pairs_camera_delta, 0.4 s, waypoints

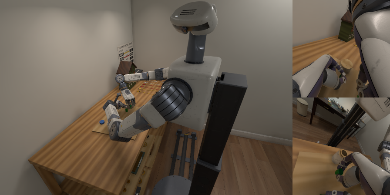R -120 65 1116, 1 87 50, 64 38 -67, 13, tips 15 33 124, 24 61 125, 6 62 125, -10 43 57, -22 42 51. L -173 78 1184, 66 37 65, 51 41 -76, 3, tips 16 -33 124, 16 -57 126, 7 -45 63, -10 -43 56, -22 -41 51. Base. Camera 711, -1 -87 -50

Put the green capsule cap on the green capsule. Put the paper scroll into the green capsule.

R: position x=-48 y=-21 z=+48 rotation rx=-0.4 ry=-23.7 rz=-13.7 grip=-13 thumb thumb_x=+3 thumb_y=+28 thumb_z=-12 index index_x=-2 index_y=-14 index_z=-5 middle middle_x=-1 middle_y=-15 middle_z=-7 ring ring_x=+0 ring_y=+0 ring_z=+0 little little_x=+1 little_y=-1 little_z=+1 | L: position x=-4 y=+17 z=+6 rotation rx=+2.6 ry=-4.7 rz=-6.3 grip=+18 thumb thumb_x=+0 thumb_y=+11 thumb_z=+0 index index_x=-1 index_y=-13 index_z=+0 middle middle_x=+0 middle_y=+1 middle_z=+4 ring ring_x=+1 ring_y=+3 ring_z=+5 little little_x=+0 little_y=+1 little_z=+3 | base forward=+0 left=+0 turn_left=+0.0
